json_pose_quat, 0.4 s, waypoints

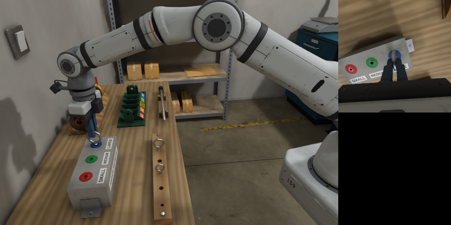R 687 -321 130, 0 0 -100, -40 -92 0, 8. Base. Camera 588 312 535, -20 -84 -50, -97 25 -4
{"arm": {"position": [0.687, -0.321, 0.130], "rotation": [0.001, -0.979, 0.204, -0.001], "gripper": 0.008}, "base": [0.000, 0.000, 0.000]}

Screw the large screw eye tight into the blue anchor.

{"arm": {"position": [0.687, -0.321, 0.131], "rotation": [0.001, -0.977, 0.211, -0.001], "gripper": 0.020}}
